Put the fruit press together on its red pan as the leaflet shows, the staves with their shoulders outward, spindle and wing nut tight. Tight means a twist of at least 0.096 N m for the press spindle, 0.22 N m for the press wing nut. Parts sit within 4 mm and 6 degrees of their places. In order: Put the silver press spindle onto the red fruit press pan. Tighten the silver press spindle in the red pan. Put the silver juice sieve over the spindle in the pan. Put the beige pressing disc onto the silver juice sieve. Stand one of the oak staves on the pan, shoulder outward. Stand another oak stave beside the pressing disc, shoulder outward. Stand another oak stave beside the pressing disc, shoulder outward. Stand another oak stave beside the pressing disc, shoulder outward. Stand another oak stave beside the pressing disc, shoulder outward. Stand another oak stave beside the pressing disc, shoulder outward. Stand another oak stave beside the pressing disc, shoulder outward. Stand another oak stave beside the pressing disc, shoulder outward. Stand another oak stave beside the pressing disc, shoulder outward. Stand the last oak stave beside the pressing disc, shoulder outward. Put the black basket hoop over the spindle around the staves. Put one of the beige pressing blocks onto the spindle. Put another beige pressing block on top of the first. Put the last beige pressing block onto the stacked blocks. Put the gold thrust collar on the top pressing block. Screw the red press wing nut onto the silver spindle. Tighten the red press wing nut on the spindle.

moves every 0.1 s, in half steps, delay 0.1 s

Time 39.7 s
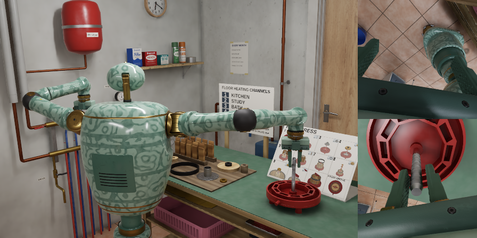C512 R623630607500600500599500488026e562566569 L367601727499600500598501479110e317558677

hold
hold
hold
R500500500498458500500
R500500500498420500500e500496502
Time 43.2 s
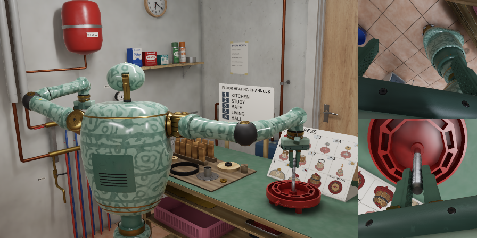C512 R623630607500600499400500509016e563579568 L367601727499600500598501479110e317558677

R502498502502604498500
R502498502502602498500e500526502
R502498500502602496500
R502498502500604496500
R502498502500580498500
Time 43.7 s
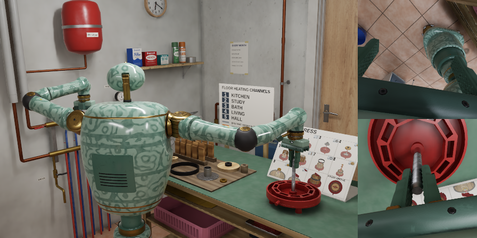C512 R623630607500600500452500588016e563585568 L367601727499600500598501479110e317558677

R502498500500536498500
R502498500500508498510
R502498500500502498500
hold
hold
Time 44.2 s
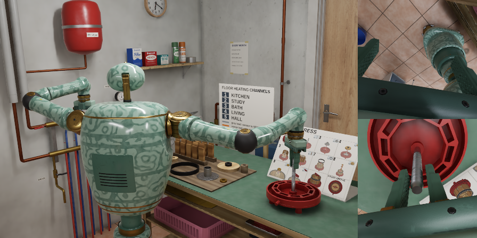C512 R623630607500600500486500599026e563587569 L367601727499600500598501479110e317558677

R498500500500476500500e500502500
R498500500500434500500
R500500500500408500500
R500498500500402500500e498482496
R500498500498400500500
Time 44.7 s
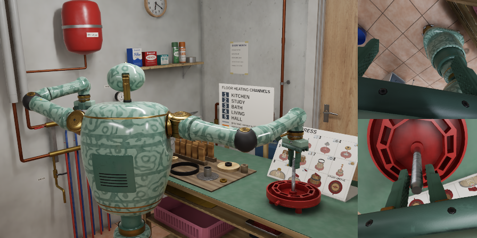C512 R623630607500600500446500584026e563585568 L367601727499600500598501479110e317558677

R500500500498396500500
R500500500500400500500
R500498498500400500500e500486498
R500498498500398500500
R500500500500398500500
